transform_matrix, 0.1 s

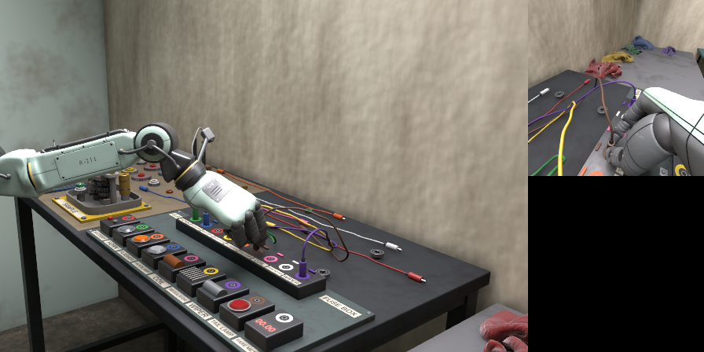R 277 -438 68, 48 -18 -86, -37 -93 -2, 0, tips 19 44 148, 22 69 151, 8 54 76, -14 51 67. Base. Camera -654 -830 476, 89 36 -27, 38 -93 2
matrix: 0.793 -0.371 0.483 0.277 -0.328 -0.928 -0.176 -0.438 0.514 -0.019 -0.858 0.068; gripper: 0.000; thumb: 0.019 0.044 0.148; index: 0.022 0.069 0.151; middle: 0.008 0.054 0.076; ring: -0.014 0.051 0.067
base: 0.000 0.000 0.000

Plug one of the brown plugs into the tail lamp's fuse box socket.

matrix: 0.795 -0.371 0.480 0.278 -0.330 -0.928 -0.171 -0.437 0.509 -0.023 -0.860 0.062; thumb: 0.020 0.058 0.144; index: 0.024 0.055 0.146; middle: 0.008 0.054 0.077; ring: -0.014 0.052 0.067
